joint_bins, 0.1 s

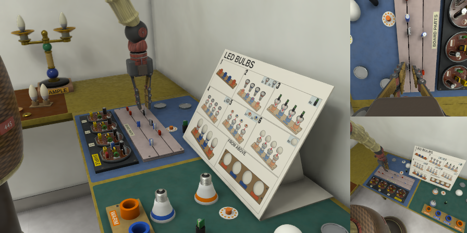R joints -49 49 36 67 0 28 111, 449 479 840, 0 0 -100, -89 -46 0, 20. Torso joints 408. Base. Camera 735 -705 1286, -13 91 -39, 99 11 -6

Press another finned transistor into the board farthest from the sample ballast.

128 129 128 127 128 128 128 38 128 128 128 128
